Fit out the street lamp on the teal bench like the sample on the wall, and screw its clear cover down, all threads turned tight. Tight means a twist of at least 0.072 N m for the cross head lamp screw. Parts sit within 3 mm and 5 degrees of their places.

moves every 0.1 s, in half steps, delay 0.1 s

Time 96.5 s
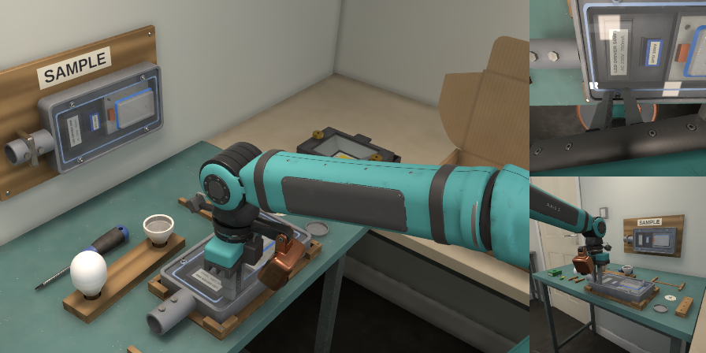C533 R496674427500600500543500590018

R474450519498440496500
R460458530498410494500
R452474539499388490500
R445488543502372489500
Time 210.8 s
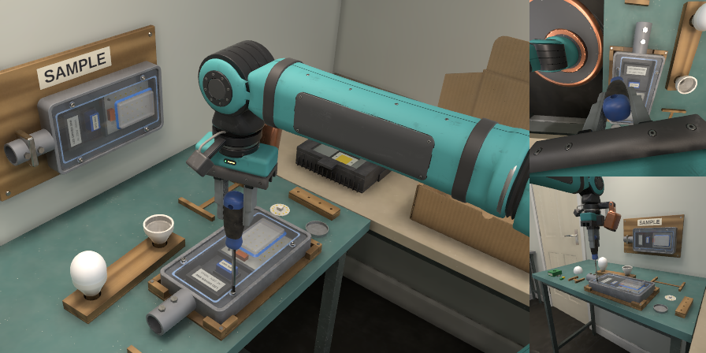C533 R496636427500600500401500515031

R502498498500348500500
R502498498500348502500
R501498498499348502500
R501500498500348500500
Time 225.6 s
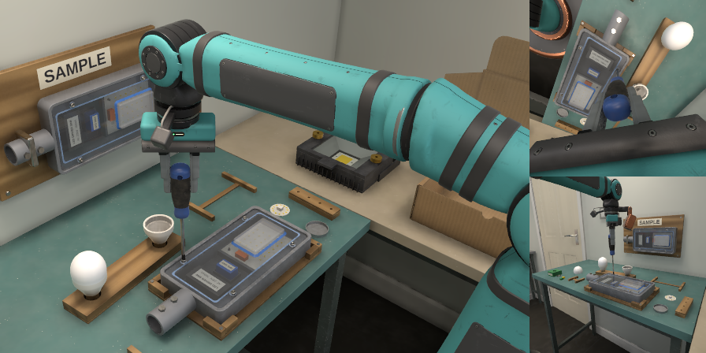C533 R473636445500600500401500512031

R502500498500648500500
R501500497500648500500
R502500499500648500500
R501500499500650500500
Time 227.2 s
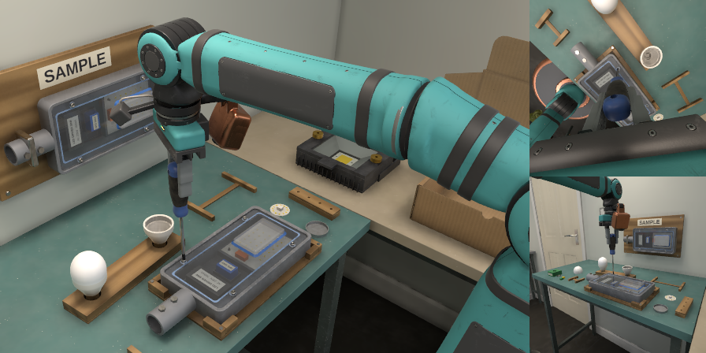C533 R473635445501600499446501584031

R501498498502352501500
R502498499500350500500
R502498499500350500500
R502498499500350500500
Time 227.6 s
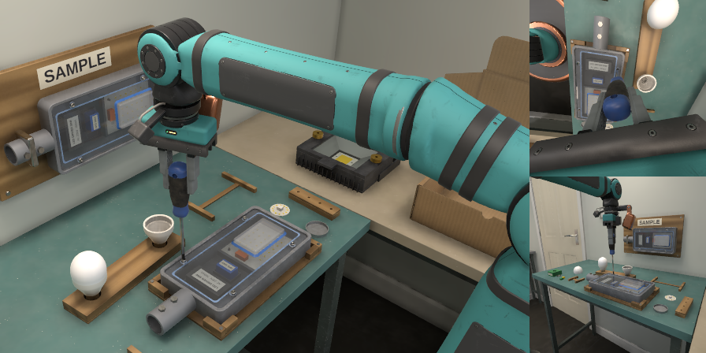C533 R472635445500600500400500509031

R504498498500352502500
R502498498500352502500
R503496499500352500500
R503496499500350500500
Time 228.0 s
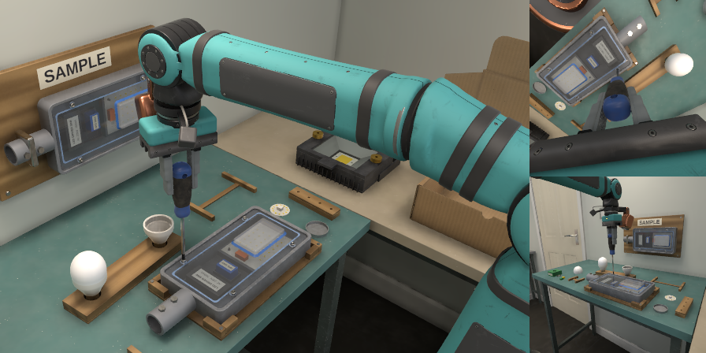C533 R473635445500600500425500434031

R501496498500350500500
R502498499500350500500
R502498499500350500500
R502498500500350500500
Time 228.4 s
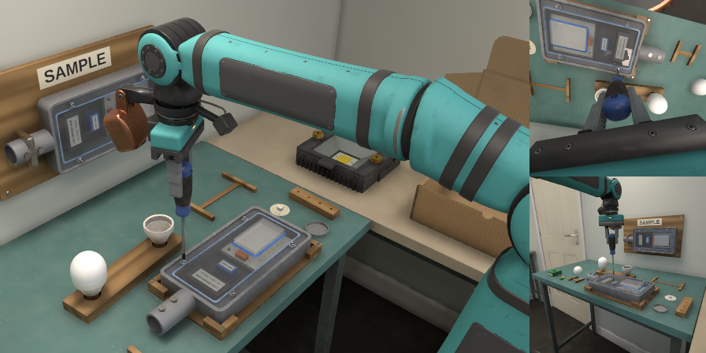C533 R473635445500600500487500401031

R502498498500352500500
R502498498498352500500
R503498499498352499500
R503500499500350500500
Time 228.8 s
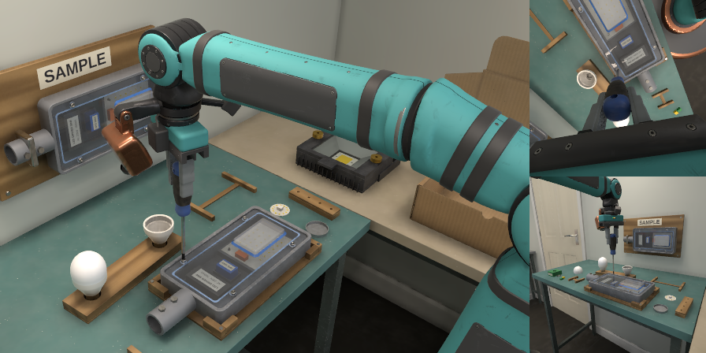C533 R473635445500600500563500422031

R501504499500352500500
R502504499500394500500
R501504497500460500500
R502500498500534500500
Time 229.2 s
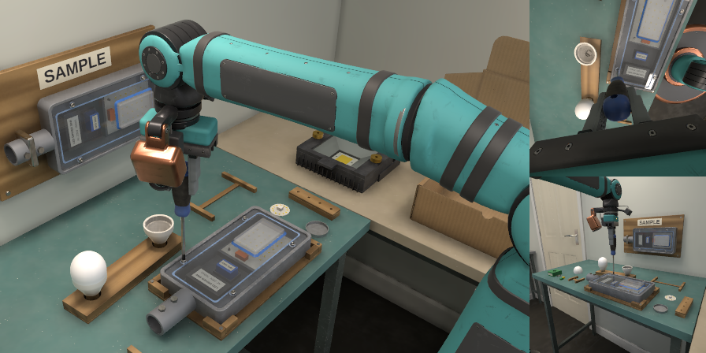C533 R473636445500600500598500482031

R502500498500592500500
R502500498500626500500
R502500499500642500500
R502500499500648500500
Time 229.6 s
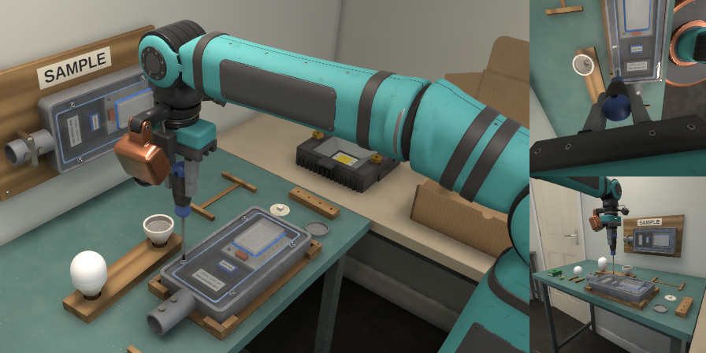C533 R473636445500600500575500433031

R501500499500650500500
R501500498500650500500
R501500498500650500500
R502500499500650500500
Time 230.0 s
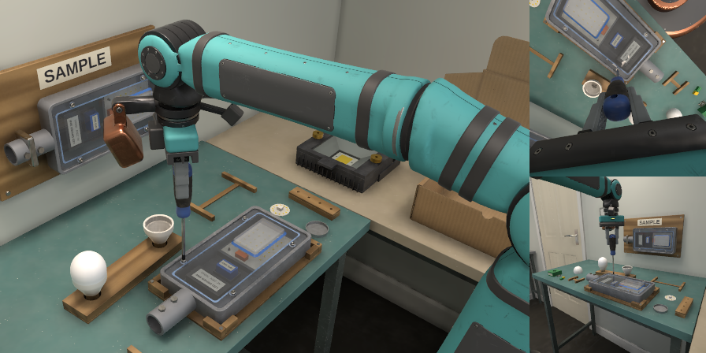C533 R473636445500600500503500400031

R502500498500650500500
R502500498500650500500
R501500497500650500500
R501500497500650500500
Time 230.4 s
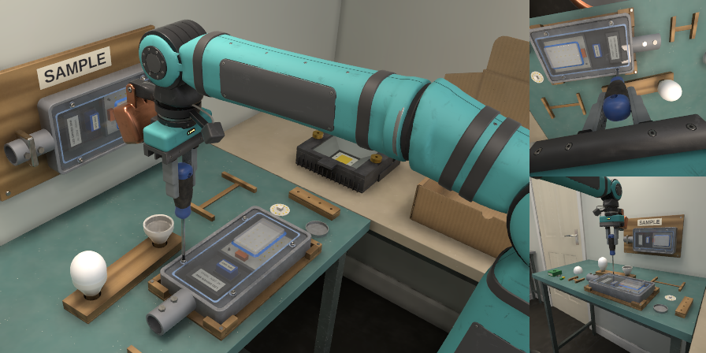C533 R473636445500600500437500423031

R500500497500650500500
R501500498500650500500
R501500498500650500500
R500500498500650500500
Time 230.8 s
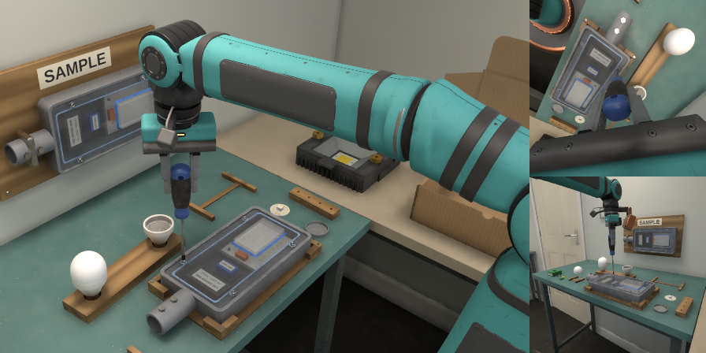C533 R473636445500600500400500503031

R502500498500650500500
R501500498500648500500
R502500499500648500500
R502500499500648500500
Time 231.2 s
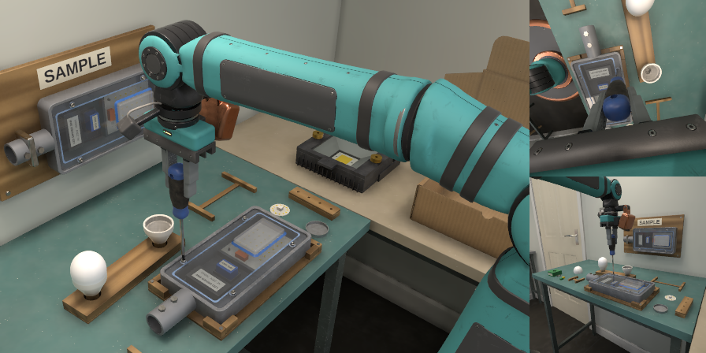C533 R473636445500600500434500575031

R501500499499650499500
R501500498498650499500
R501500498500650500500
R502500498500628500500
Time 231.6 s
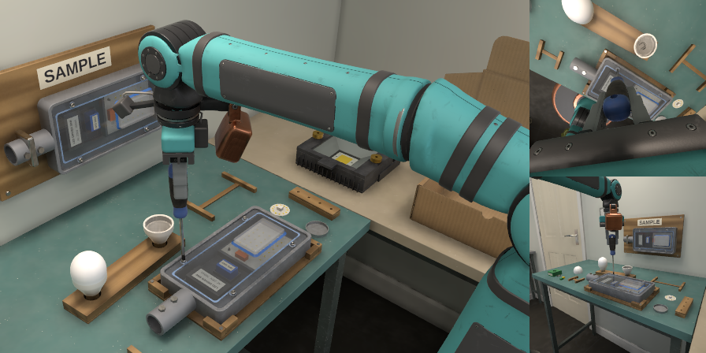C533 R473636445500600500499500600031

R502500498500586500500
R502500499498544501500
hold
hold
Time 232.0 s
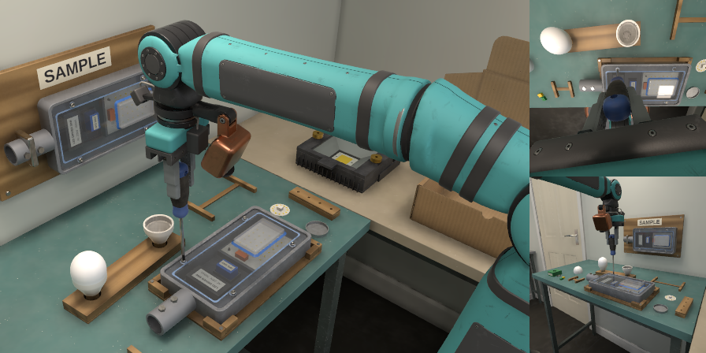C533 R473636445500600500545500589031

hold
hold
R501496497500476500500
R501492497500450500500
R501492497500412500500
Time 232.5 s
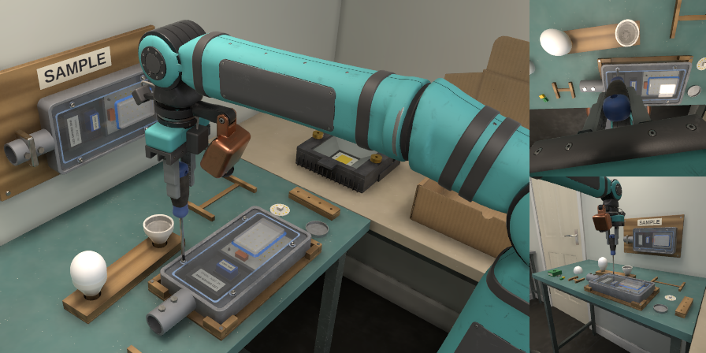C533 R473636445500600500544500590031

R501492497500382500500
R502494499501364502500
R502496500500354502500
R502496498500352500500
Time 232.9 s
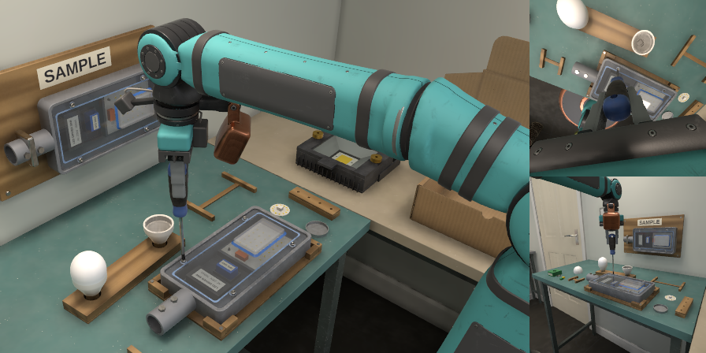C533 R473635445500600500490500600031

R502498499500352500500
R501498498500352500500
R501498498502350501500
R502496499501350502500
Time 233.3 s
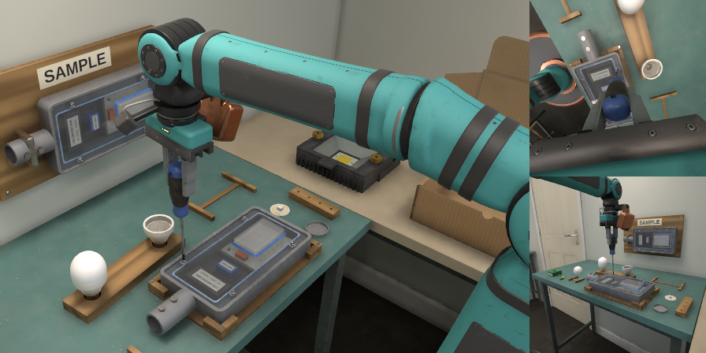C533 R473635445500600499421501562031

R501496497501350502500
R501496498500352500500
R502498498500352500500
R502498498500352500500
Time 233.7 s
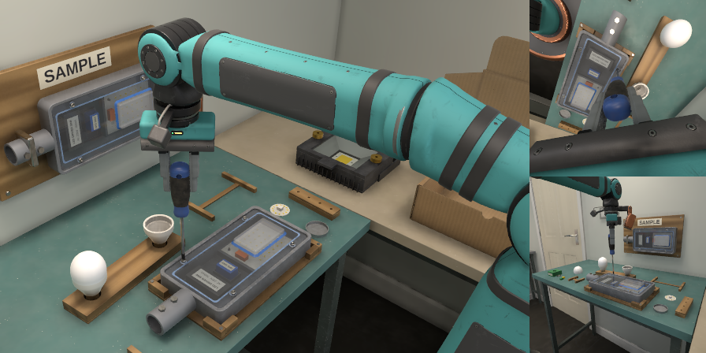C533 R472635445500600500403500475031

R503498499500350500500
R503498499500350500500
R501498499500350500500
R502498499498350501500
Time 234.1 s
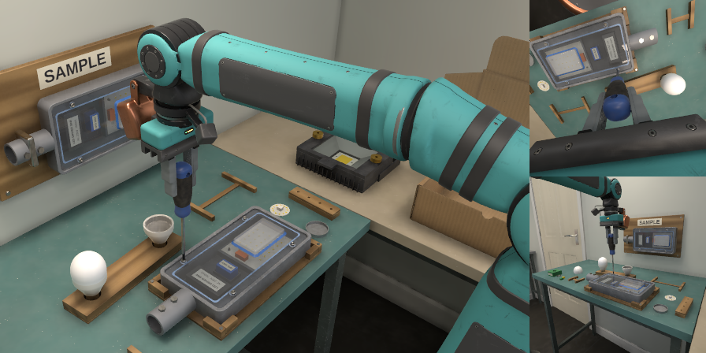C533 R473635445500600500443500418031

R502496499498350501500
R502496500498352500500
R502496500500352500500
R502498498500352500500
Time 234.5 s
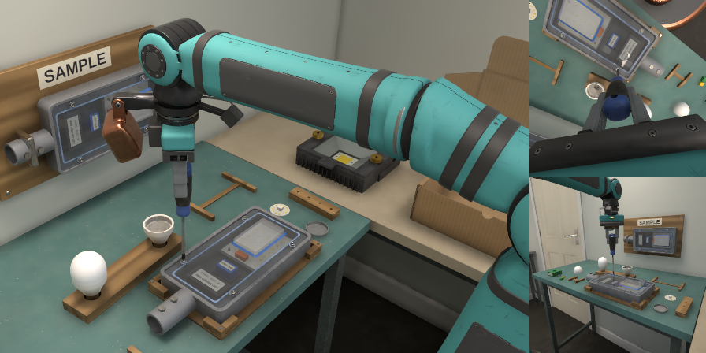C533 R473635445500600500531500405031

R503498499500350500500
R501502498500350500500
R501506499500354500500
R502506499500406500500
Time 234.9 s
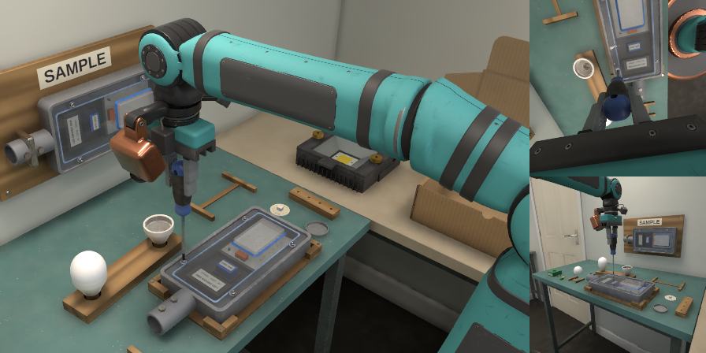C533 R473635445500600500590500457031

R502502499500474500500
R502502498500550500500
R502502498500600500500
R501500498500630500500
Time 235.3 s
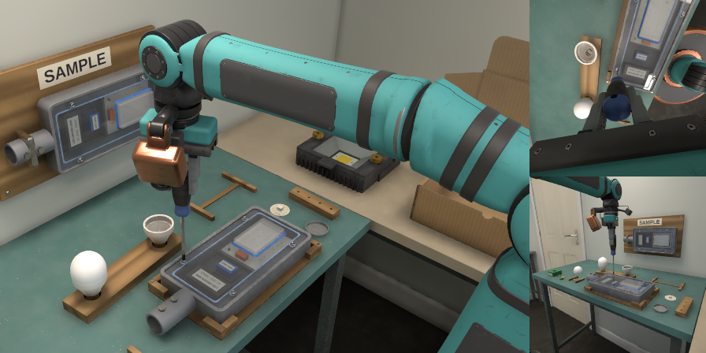C533 R473636445500600500595500470031

R502500499500644500500
R502500499500648500500
R501500499500650500500
R502500497500650500500
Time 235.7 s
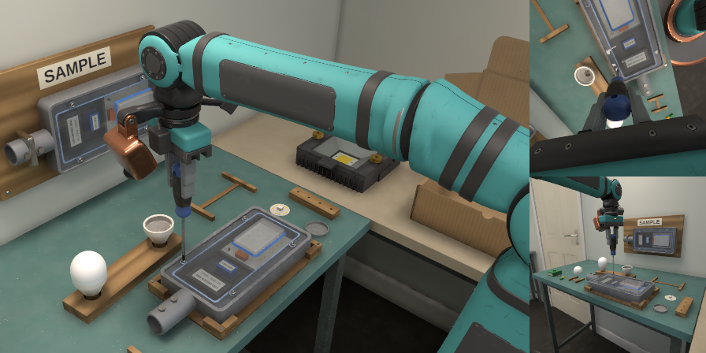C533 R473636445500600500548500412031

R502500496500650500500
R502500498500650500500
R502500498500650500500
R502500498500650500500
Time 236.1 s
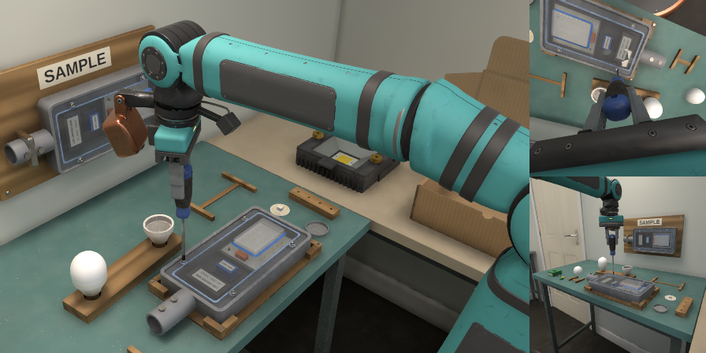C533 R473636445500600500478500402031

R501500497500650500500
R500500497500648500500
R501500499499648499500
R501500498498648499500
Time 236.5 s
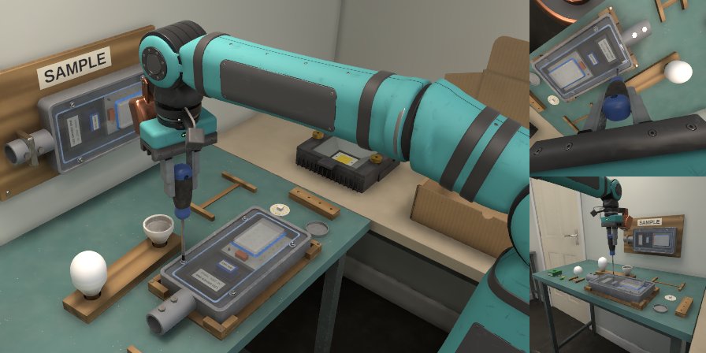C533 R473636445500600500414500449031

R501500498500650500500
R500500498500650500500
R502500498500650500500
R501500498500650500500
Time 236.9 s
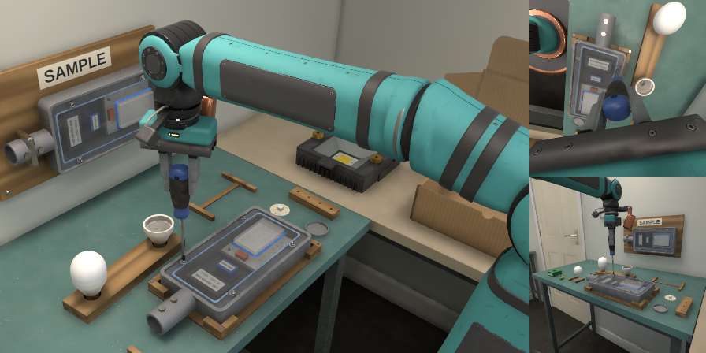C533 R473636445500600500407500537031

R502500499500650500500
R502500499500648500500
R501500498500648500500
R501500498498650499500
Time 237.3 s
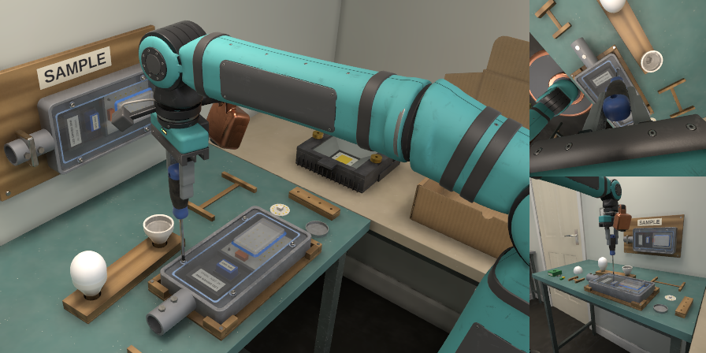C533 R473636445500600500463500593031

R501500498500650500500
R502498498498606500500
R502494500498540500500
R502492499498464501500
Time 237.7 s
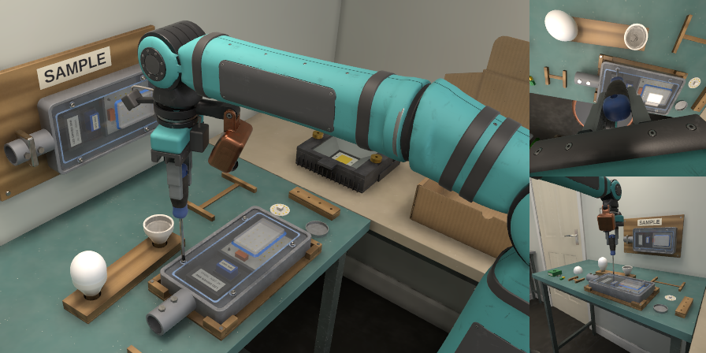C533 R473636445500600500529500596031

R501492497500408500500
R501494498500374500500
R502496498500360502500
R502496498500354502500
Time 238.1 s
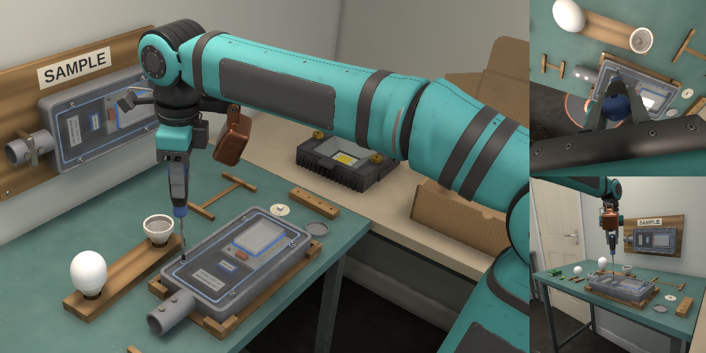C533 R473636445500600500488501599031

R500496498502352500500
R501496498502350501500
R501496498502350501500
R501498499500352500500
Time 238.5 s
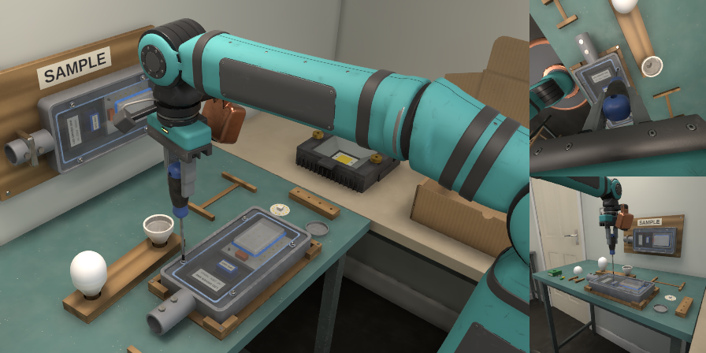C533 R473635445500600500426500568031

R502498499500352500500
R502498499500352500500
R502498500500350500500
R502496498500350502500
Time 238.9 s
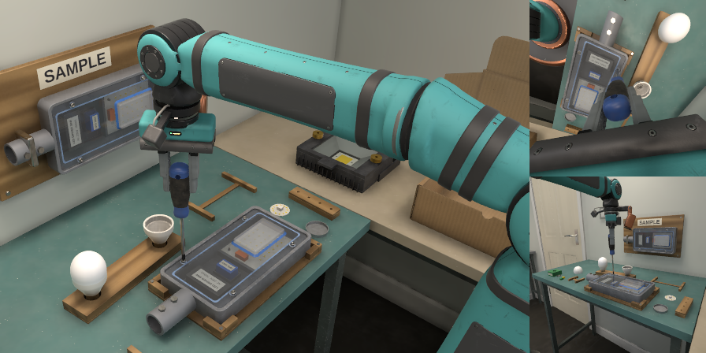C533 R473635445500600500400500493031

R502496499499350502500
R504496497499352502500
R501498498500352500500
R502498499500350500500
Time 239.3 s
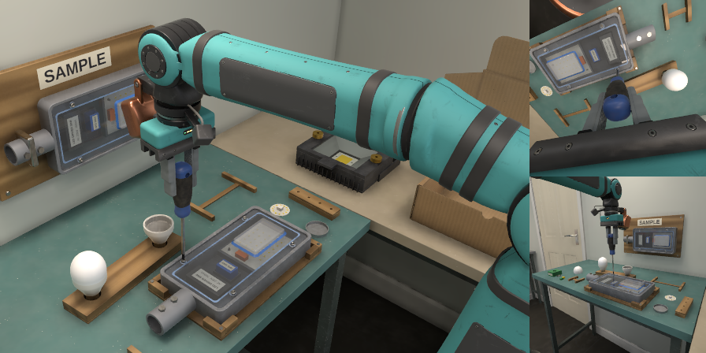C533 R473635445500600500437500423031

R502498499500350500500
R502498499500350500500
R502498500500352500500
R502498498500350500500
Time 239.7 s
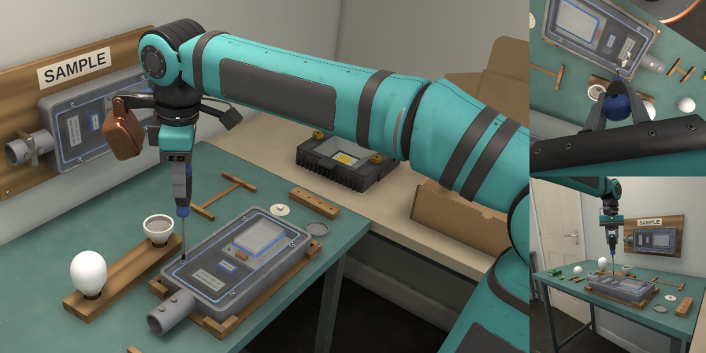C533 R473635445500600500523500403031

R503498499500350500500
R501500498500350500500
R501504499500352500500
R502504499500372500500
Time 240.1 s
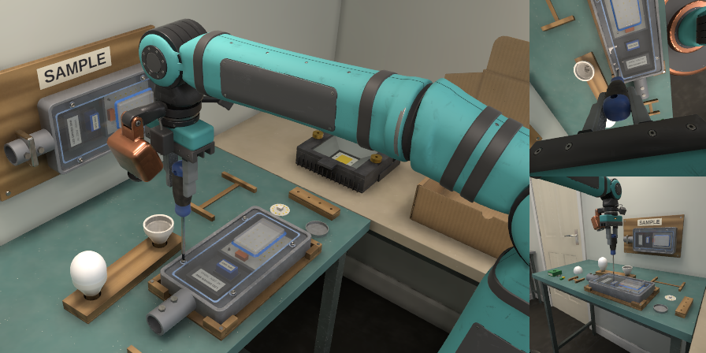C533 R473636445500600500581500442031

R502504499499414498500
hold
hold
hold
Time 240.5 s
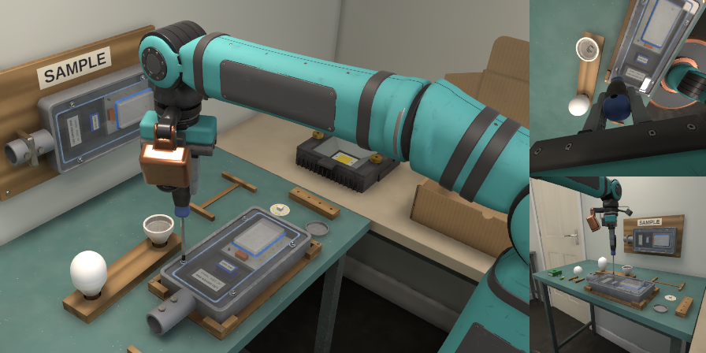C533 R473636445500600500600500493031

hold
R502500498500500500500
hold
R502500498500512500500
R502500498500534500500
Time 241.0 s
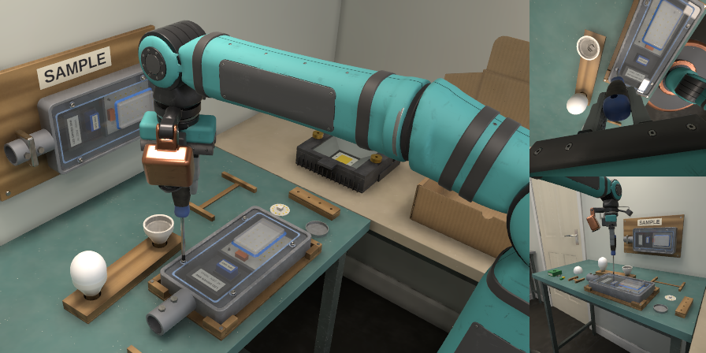C533 R473636445500600500600500496031

R502500498500564500500
R502500498500600500500
R502500498500626500500
R501500497500642500500
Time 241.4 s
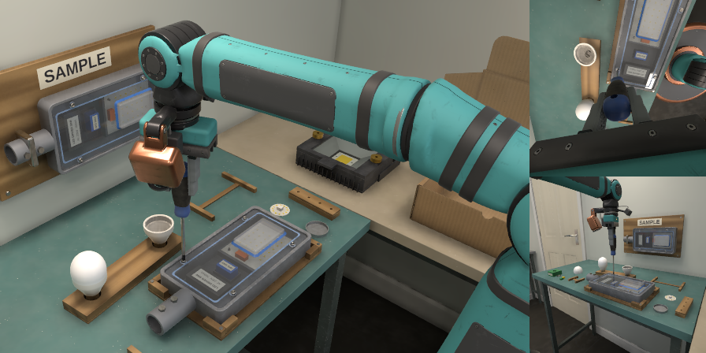C533 R473636445500600500592500461031

R502500499500648500500
R502500499500650500500
R501500498500650500500
R502500496500650500500
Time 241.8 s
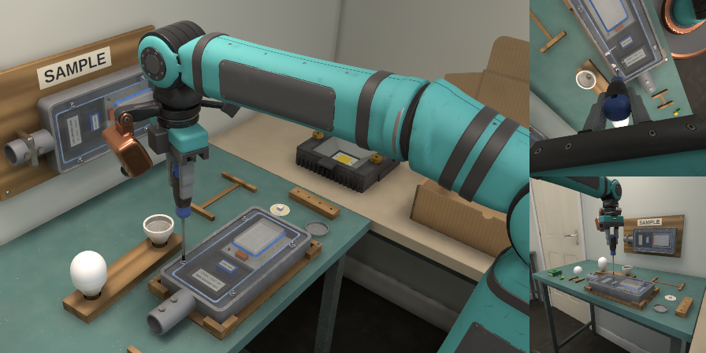C533 R473636445500600500537500407031

R502500499500650500500
R502500498500652500500
R502500498500652500500
R501500497500650500500
